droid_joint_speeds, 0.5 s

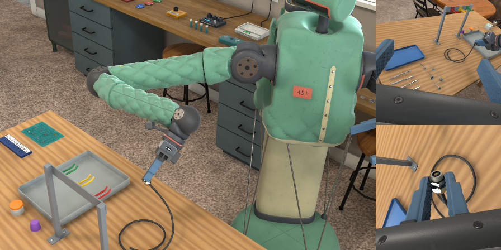R joints 10 79 -6 140 -143 98 131, 586 -515 963, 56 -48 -68, -82 -18 -55, 19. L joints 62 32 -28 114 -87 65 -7, 730 44 1254, 25 -93 -26, -97 -26 0, 110. Torso joints 568. Camera 1790 -261 1978, -82 -9 -56, -13 99 2

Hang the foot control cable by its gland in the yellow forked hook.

[0.01, 0.47, -0.19, -0.07, -0.17, -0.53, -0.31, 1.00, 0.00, 0.00, 0.00, 0.00, 0.00, 0.00, 0.00, 0.00, 0.001]
